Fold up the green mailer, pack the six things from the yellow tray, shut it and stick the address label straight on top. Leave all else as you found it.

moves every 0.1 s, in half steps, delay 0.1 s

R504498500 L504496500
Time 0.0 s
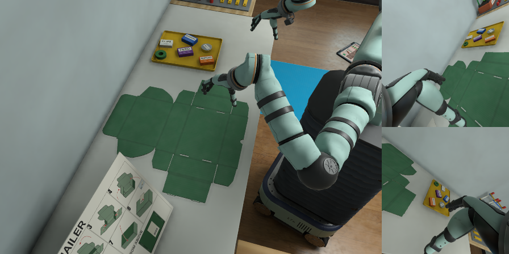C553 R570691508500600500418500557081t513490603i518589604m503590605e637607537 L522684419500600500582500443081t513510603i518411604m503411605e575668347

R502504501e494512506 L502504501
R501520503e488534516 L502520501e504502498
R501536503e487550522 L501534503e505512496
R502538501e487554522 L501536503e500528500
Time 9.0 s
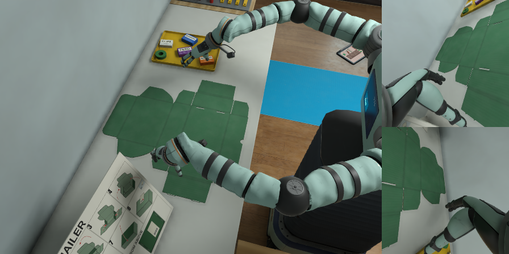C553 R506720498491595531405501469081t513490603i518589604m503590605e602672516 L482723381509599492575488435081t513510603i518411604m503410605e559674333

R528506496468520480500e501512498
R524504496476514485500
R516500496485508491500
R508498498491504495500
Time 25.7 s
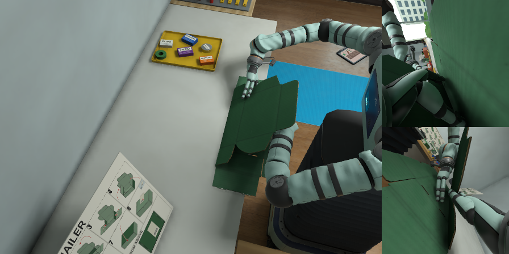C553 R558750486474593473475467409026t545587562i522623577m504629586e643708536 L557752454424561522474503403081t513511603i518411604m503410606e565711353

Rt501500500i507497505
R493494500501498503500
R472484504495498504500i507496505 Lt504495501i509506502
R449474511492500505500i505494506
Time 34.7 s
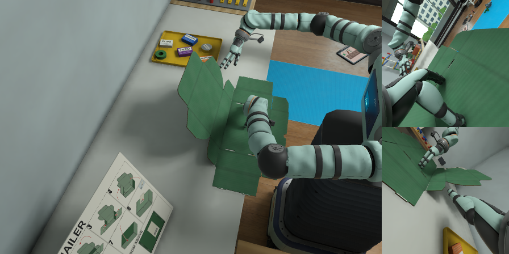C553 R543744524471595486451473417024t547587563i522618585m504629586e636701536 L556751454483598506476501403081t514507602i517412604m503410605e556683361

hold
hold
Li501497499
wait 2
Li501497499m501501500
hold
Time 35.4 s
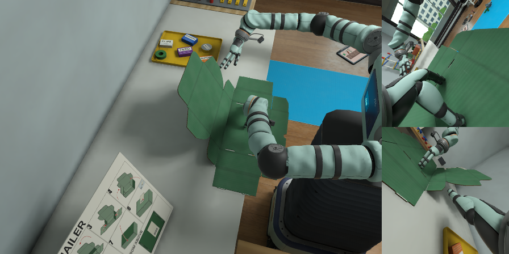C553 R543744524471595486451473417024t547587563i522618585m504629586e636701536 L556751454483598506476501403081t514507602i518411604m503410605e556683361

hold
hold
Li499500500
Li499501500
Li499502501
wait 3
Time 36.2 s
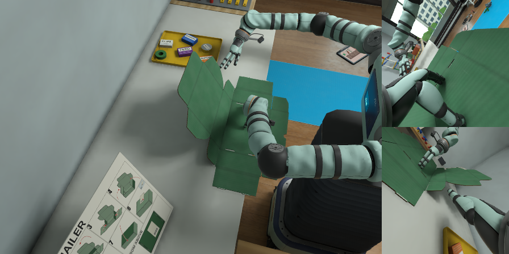C553 R543744524471595486451473417024t547587563i522618585m504629586e636701536 L556751454483598505476501403081t514507602i518411604m503410605e556682361

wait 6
Li501501500
Lm501501501
hold
hold
hold
hold
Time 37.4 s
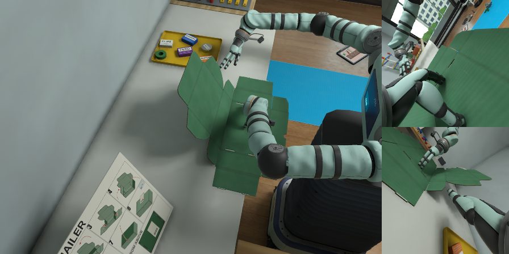C553 R543744524471595486451473417024t547587563i522618585m504629586e636701536 L556751454483598506476501403081t514507602i518411604m504410605e556683361

R524496496499500497500 L498510496496500484500i499500500
R552496492499498495500 L495514497492500467500
R579498489496498491500 L497516498490500466500
R599500487495498490500 L499518497492500471500m500502501
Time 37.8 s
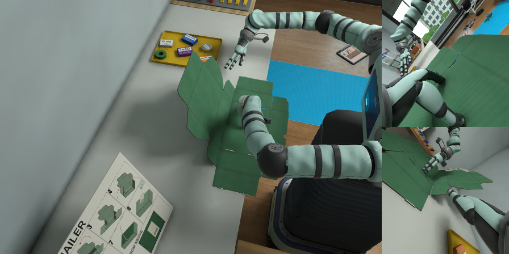C553 R551743523473595485451474417024t547587563i522618585m504629586e641700538 L556751454498600503476502403081t514506602i518411604m504409605e556683362

R612498488495496490500 L502518497494500480500
R618498487494496487500e590458522 L502520497495500490500
R621500482492496486500e587450515 L502520497496500495500m501503502
R618504478493494489500e590458506 Lm501503502
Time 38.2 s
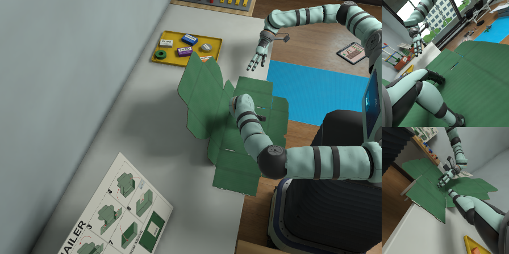C553 R579744520482597482450475417024t547587562i522618585m504629586e666690545 L556751454509600501477503403081t513507602i517411604m503410604e557687363

R616510470494494491500e595482494
R614518462491496495500e596506484
R612524458492496498500e601508477
R608528453493496500500e591504473 Lm500504502
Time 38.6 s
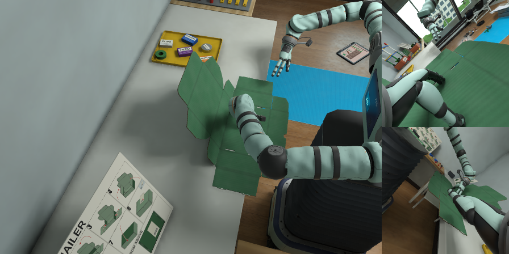C553 R604747512486596477452473417024t547587562i522618585m504629586e688688542 L556751454509600501477503403081t513507602i517411604m504410604e557687363

R595534440493498503500
R577540430493500503500 Lm500504503
R549546420493504503500
R522550413492508502500
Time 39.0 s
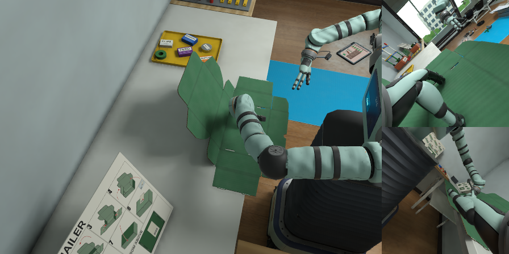C553 R621757497483595473452468418024t547587562i522618585m504629586e703693535 L556751454509600501477504403081t513507602i517411604m503410605e557688363

R503552413495510501500
R493552411496510502500
R485546413496512502500 Lm501505502
R478538417496512502500 Lt501500500
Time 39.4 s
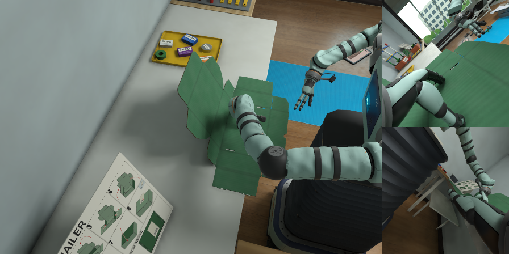C553 R620769478479593471446464424024t547587562i522618585m504629586e702706530 L556751454509600502477504403081t513507602i517411604m504410605e557688363

R463522422496512502500
R450508428497512501500
R447494437498512499500 Lt501499501
R452480448500512500500
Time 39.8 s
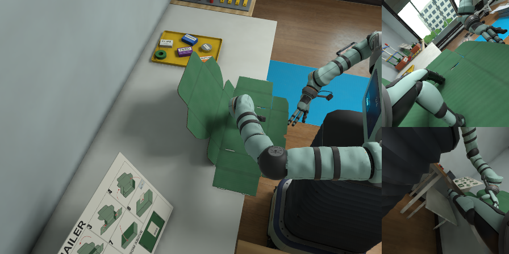C553 R612772464476593471440462429024t547587562i522618585m504629586e697716527 L556751454509600502477504403081t514507602i517411604m504410605e557688363

R470466472502506501500e491538473
R484452495500496500500m500501499e486502503 Lm500504502
R486448503500490500500m499501499e473482528
R481448507500488500500m499503496e461474537 Lm500505502
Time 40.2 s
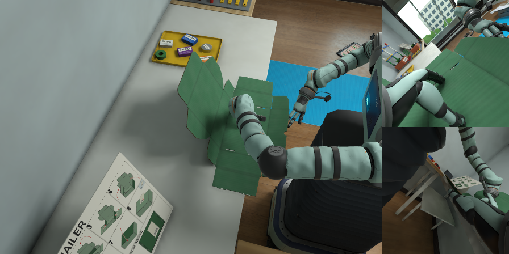C553 R606764459476593472439463430023t547587562i522618585m504628588e693724523 L556751454509600501477504403081t513507602i517411604m504410605e557688363

R476450509497490501500m499502497e457476537
R470452510497492501500e458478531
R465458512m498503496
R459462513
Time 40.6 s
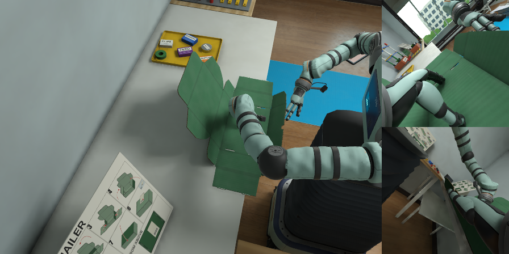C553 R601755461478593470445463425021t547587562i522618585m505624591e684720530 L556751454509600501477504403081t513507603i517411604m504410605e557688363

R455472512m496506492 Lm500505501
R451480512m495507491
R448490513m495508490
R447500515m494508489
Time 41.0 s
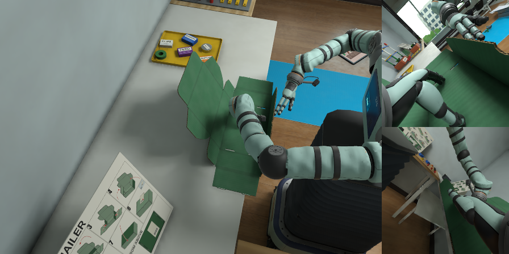C553 R590750464478593470445463425021t547587562i522618585m508624591e672718533 L556751454509600501477503403081t513507602i517411604m503410605e557687363

R450512514m494507489
R455520512m493506490 Lm500505502
R463522510m493505491
R471522508m492504491
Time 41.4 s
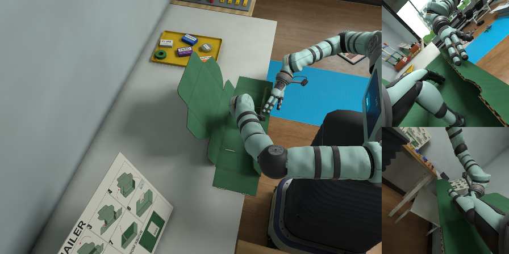C553 R582753466477592469446462425024t547587562i522618585m507630582e666720532 L556751454509600501477503403081t513507602i517411604m503410605e557687363

R482514506m492501495
Rm491500498
R496502502m491499502
Ri500499500m491498504 Lm500506503
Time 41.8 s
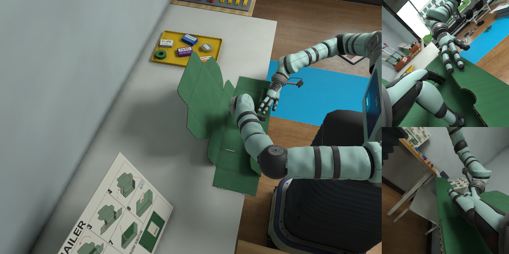C553 R579755466477592469446462425026t547587562i522618585m505634575e664722531 L556751454509600501477503403081t513507603i517411604m503410605e557687363

Ri500502497m492497505
Rm492497505 Lm501506503
Rm492496506 Lt502500500
Rm492496506 Lm501506502
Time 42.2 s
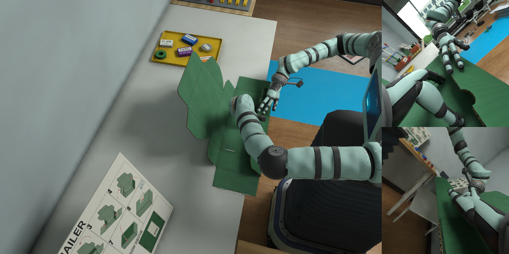C553 R579755466477592469446461425026t547587562i522617585m504634577e664722531 L556751454509600502477504403081t513507603i517411604m503410605e557688363

Rm492496506
Rm492495507
hold
R499504502m493495507
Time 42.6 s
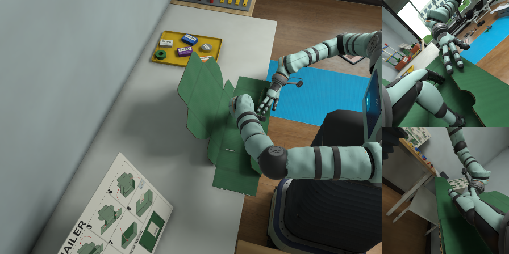C553 R579755466476592469446461425026t547587562i522618585m503633579e664722531 L556751454509600502477504403081t513507602i517411604m503410605e557688363

R510494499m493495507
R527480493m493494507
R552478487m495491510e539486509
R576480483m496491509e560486506
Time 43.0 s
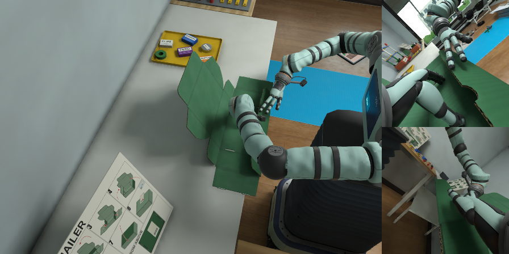C553 R583752465477592469445461426024t547587562i522618585m498630584e666720532 L556751454510600502477504403081t514507602i517411604m504410605e557688363

R584478492505498496500 L508506491m500506501
R583472510509492494500m499496504 L511486486495500501500
R565456528512486491500m501498502 L512458477498500503500t500501501
R544436539516480489500m506504496 L511430467499500506500t499503501m501500500
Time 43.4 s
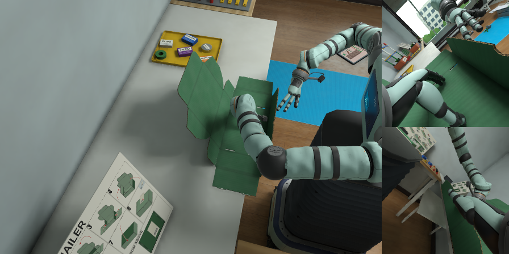C553 R600746466480594473447466422021t547587562i522618585m496623591e679712536 L557749452508600500477502403081t515507602i517411604m504415606e556686362

R498430527519478488500m507506494 L505422449500500507500t498503501m500496499e495436450
R442438502519478488500 L498422431501500505500m500495499e501438433
R410446487518480490500i500499500 L495426420500500504500t499501500m499496499
R402448480517482492500i501502497 L495430415500500504500
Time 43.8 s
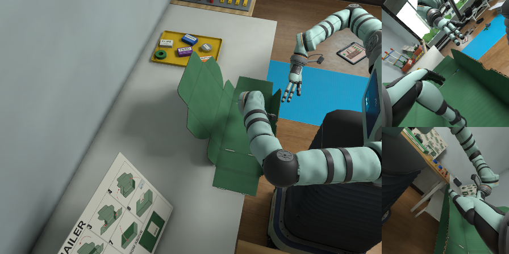C553 R595733470491598484458482411023t547587562i522618584m503628586e667696544 L557733440503600501477502403081t513510603i517411604m504412606e555672350

R406450481516482493500 L511446408498498503500
R414452480515484495500 L528470400493494503500
R430460484514488497500 L537488396490492501500
R452470487510490499500 L542496397488492500500
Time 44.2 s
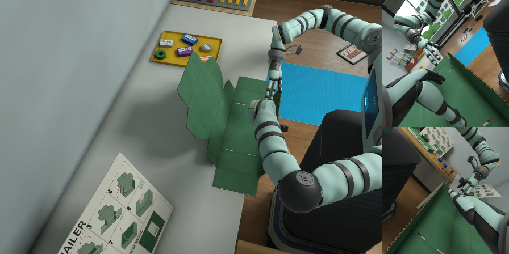C553 R575723467499600495470495405023t547587562i522618585m503628586e638694539 L560724420499600499480499402081t513511603i517411604m503410605e561663330

R474484493 L542500399488490500500
R492494498502500501500 L542500399489490498500
L540500403489492498500
L538500411491492499500
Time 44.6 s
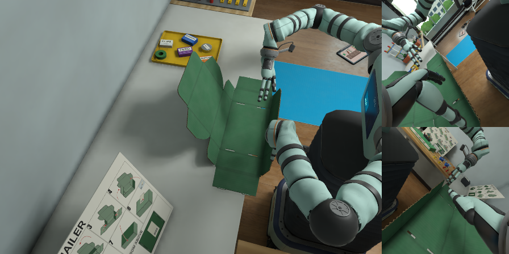C553 R570721466500600498473498404023t547587562i522618585m503628586e628691536 L568724398498600492487492401081t513511603i517411604m503410605e572658311

R502498501 L530500427491494499500
L522500448493496500500
L513500471
L506498490497498498500
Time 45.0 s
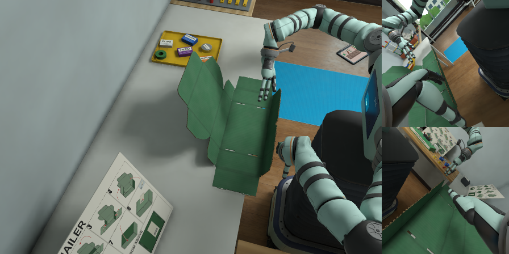C553 R570721466499600498473498404023t547587562i522618585m503628586e628691536 L574724383498599487492487401081t513511603i517411604m503410605e586655298

L503498499
hold
hold
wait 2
R503498502 L503498502
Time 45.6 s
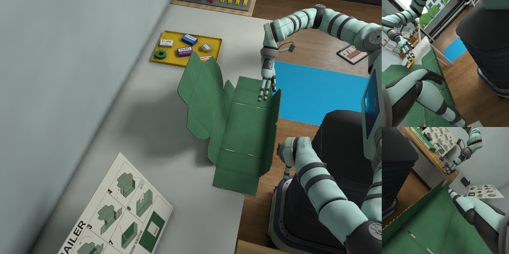C553 R570721466499600498473498404023t547587562i522618585m503628586e628691536 L574724383499599486492486401081t513511603i517411604m503410605e586655299

hold
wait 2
Rt501500500
Rt515489505i499501499m500499501
Rt525463518i497498502m500494504
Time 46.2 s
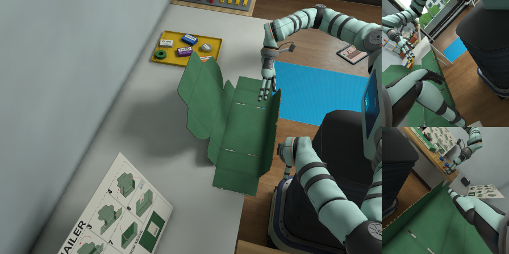C553 R570721466499600498473498404024t548587562i522618585m503628586e629691536 L574724383499599486492486401081t513511603i517411604m503410605e586655299

Rt515433530i496495503m500489504
Rt482412531i496493504m500486503
Rt446415515i498495502m500491501
Rt450439499m500494500
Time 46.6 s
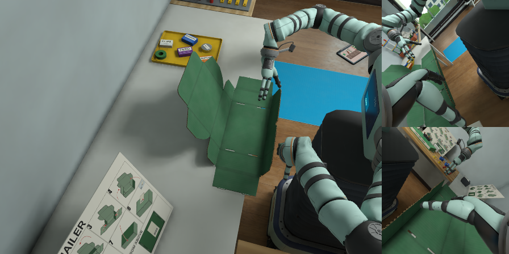C553 R570721466499600498473498404081t559516596i518612590m503615591e629691536 L574724383499599486492486401081t513511603i517411604m503410605e586655299

Rt465467490m500497500
Rt486486491
Rt495494496
Rt501498498
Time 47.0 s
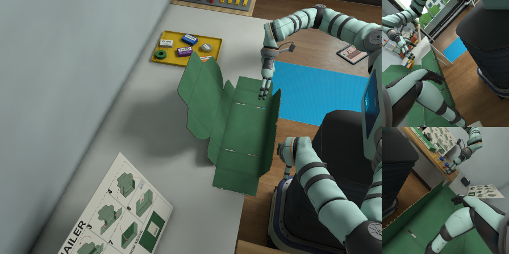C553 R570721466499600498473498404081t514469591i518610590m503611591e629691536 L574724383499599486492486401081t513511603i517411604m503410605e586655299

Rt499500499i500499501m500498501
R492506490t498506505i500493506m500493506
R476516478t498511508i500488509m500488509
R459526463t499509508i500497502m500499501
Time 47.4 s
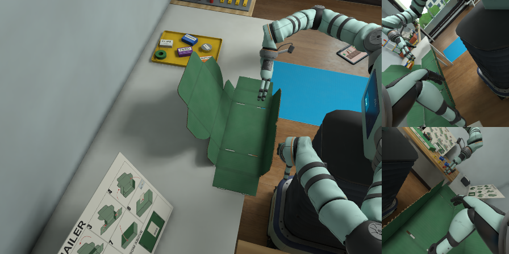C553 R568722465500600498473498404081t513471592i518607593m503607594e628692535 L574724383499599486492486401081t513511603i517411604m503410605e586655299

R446536451t500498498i500499500m500499500
R446550451t500499499i500496503m500496503
R456564457i500496503m500495504
R473574472t500502501i500496503m500495503
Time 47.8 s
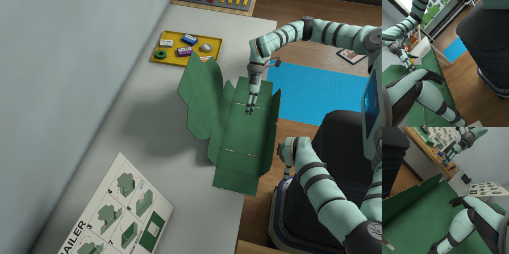C553 R556734454500600498473499404081t513475595i518600598m503601599e615701523 L574724383499599486492486401081t513511603i517411604m503410605e586655299

R489578487t500503502i500498501m500498501e503556469
R499568495t500504503
R501552498i500499501m500499501
R503540499t500512505i500491504m500494502 L501514494
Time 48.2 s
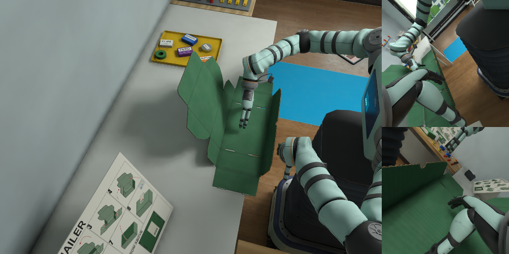C553 R554748452500600498473498404081t513479597i518599598m503599600e616709519 L574724383499599486492486401081t513511603i517411604m503410605e586655299

R503532499t500498498i500499500m500499500 L502536485
R502518501t500499500m500501500 L499556478
R502512501t501498499i500504498 L494572475502502501500e494522499
Rt500499500 L473564491
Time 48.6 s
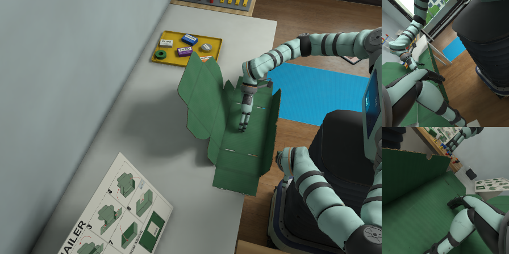C553 R554753451499600498472498404081t513480598i518597599m503597600e617712518 L574737379499599486492486401081t513511603i517411604m503410605e586659298

Rt500506502i500497502m500500501 L448538513
Rt500515505i500490504m500496502 L435518531
Rt500518506i500488504m500495502 L434506539
Rt500515505i500493502m500495502 L444498550
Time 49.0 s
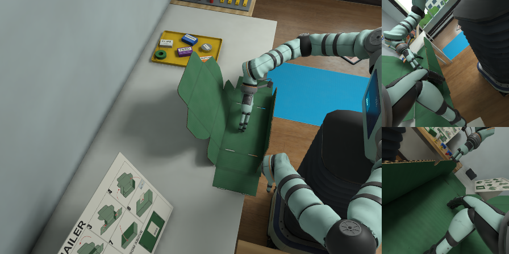C553 R554753451499600498472498404081t513481598i518593601m504597600e617712518 L563743383499599487491487401081t513511603i517411604m504411605e579663303

Rt500510504i500498501m500497501 L454492561
Rt500508503i500499500m500498501 L476486567
Rt500506502i500501500 L501482571
Rt500504502i500502500m500499501 L525486567
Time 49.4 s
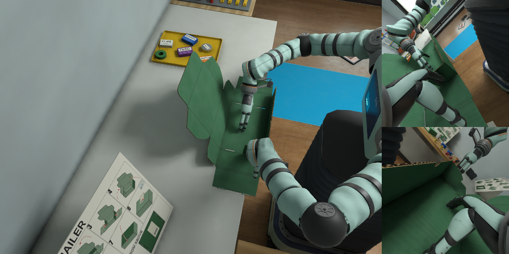C553 R554753451499600499472498404081t513482599i518592601m504597600e617712518 L556741398499599486491486401081t513511603i517411604m503411605e568666316

Rt500503501i500503499m500500501 L542496563
Rt499502501 L546504547e478500540
Ri500503499 L541508529i501498500
Rt500501500i500502499 L528506515
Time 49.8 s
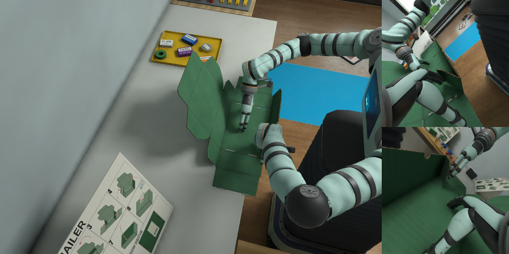C553 R554753451499600499472498404081t513482599i518595600m504598600e617712518 L563741408499599486491486401081t513511603i517412604m503410605e563666323

Rt500501500
Ri500501499m500501500 L503498499
hold
Rt499500500
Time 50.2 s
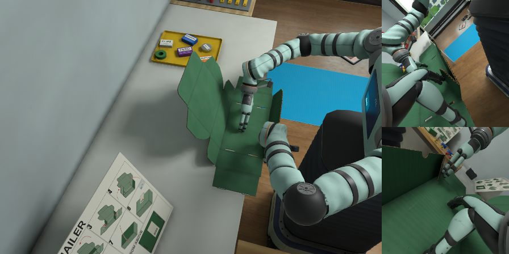C553 R554753451499600499472498404081t513481599i518597599m504598599e617712518 L566742409499599487491486401081t513510603i518410604m503410605e562667325

Rt500501500
Rt500503501i500498501m500500501
Rt500506503i500497502m500499502 Li501500500
Rt500508503i500495502m500498501 L484494492
L461488479
Rt500506502i500498500 L443492459
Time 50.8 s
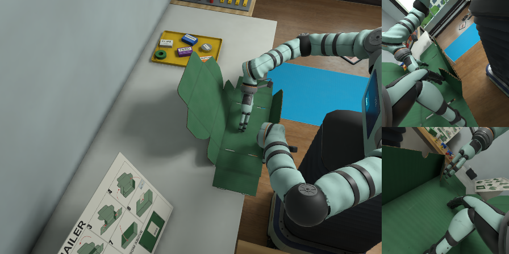C553 R554753452499600499472498404081t513482599i518594601m504598599e617712518 L562741407499599487491487401081t513510603i518411604m503410605e564666323

Rt500505502i499500500m500499501 L431500437
Rt500506503m500498502 L427500420
Rt500507503i500498501 L426490413i499500500
Rt500506503i500499501 L418482420
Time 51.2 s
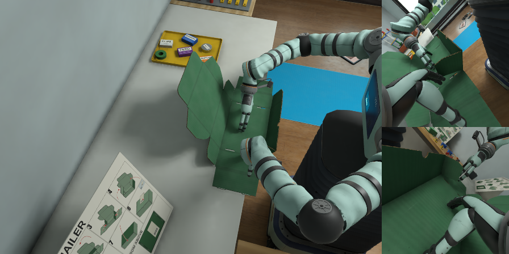C553 R554753452499600499472498404081t513481599i517594600m504598599e617712518 L548741393499599487491487401081t513510603i519411604m503410605e568666315

Rt500504502i500501500m500499501 L408480435
Rt500503501 L401484463
Rt500502501i500502499m500500501 L395492492
L395500516e454522568
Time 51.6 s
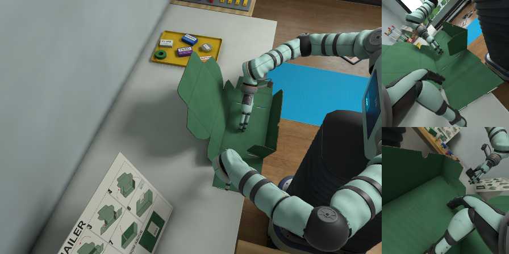C553 R554753451499600498472498404081t513481599i518595601m504597600e617712518 L527738381499599487491487401081t513511603i518410604m503410605e570667312

Rt500501501i500502499 L398504529
Rt500501500 L424510548
Rm500501500 L463518564
L511518556
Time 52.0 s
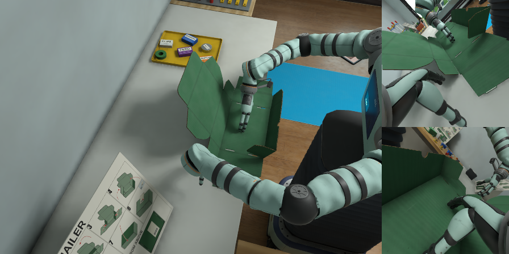C553 R554753451499600498472498404081t513481599i518597600m504597600e617712518 L508740388500599487491487401081t513511603i518411604m503410605e561673327

L554514530
L577504512
L583496506e515476464
L580490511i501500500e514470473
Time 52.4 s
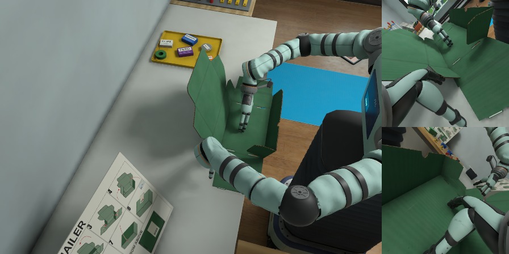C553 R554753451499600498472498404081t513481598i518597600m504597599e617712518 L522742394498599487492486401081t513511603i517411604m503410605e562671324

L576486525
L557482544
L534480563
Rt500502501 L513488576m501499500
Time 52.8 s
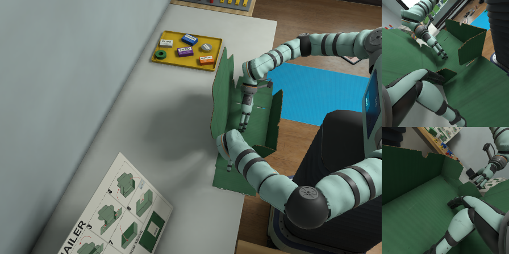C553 R554753451499600498472498404081t513481598i518597600m504597599e617712518 L534739401498599487492486401081t513511603i518411604m503411605e563667323

L497502578
L488512565
L483518548
Rt500503501i500499500m500500501 L486514527m500498499
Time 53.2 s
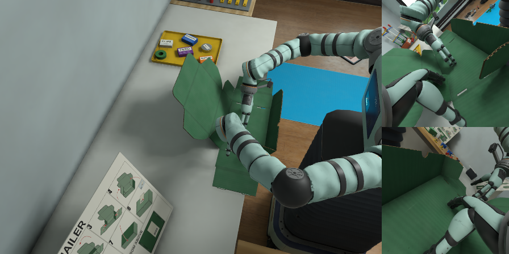C553 R554753451499600498472498404081t513481598i518597600m504598599e617712518 L533740416499599486491486401081t513511603i518411604m504411606e558669336

L494504510
hold
Rt500506503i500498501m499498502
Rt500509504i500496502
Rm500497502
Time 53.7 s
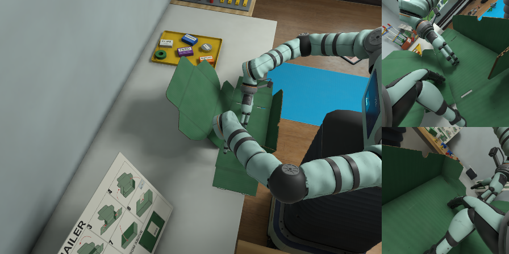C553 R554753452499600499472498404081t513481598i518596600m504598599e617712518 L531742418499599486491486401081t513511603i518411604m504410605e557671339

Rt500508503 Lm499499500
Rt500506502i501500500m500499501 L497500501
Rt500504501i500501499
Rt500503501i500502499
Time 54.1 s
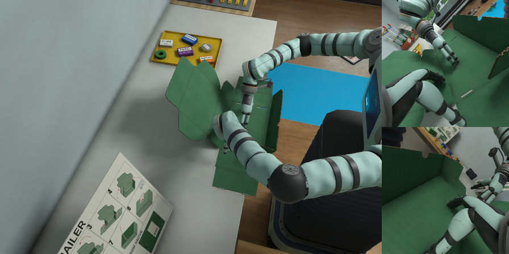C553 R554753452499600498472498404081t513481599i518594601m504598600e617712518 L531742418499599487491486401081t513511603i518411604m504410605e557671339

Rt500502501m500500501 Lm499500501
hold
Rt500501501i500501500 L504494493
Rt500501500 L515486476m500501500
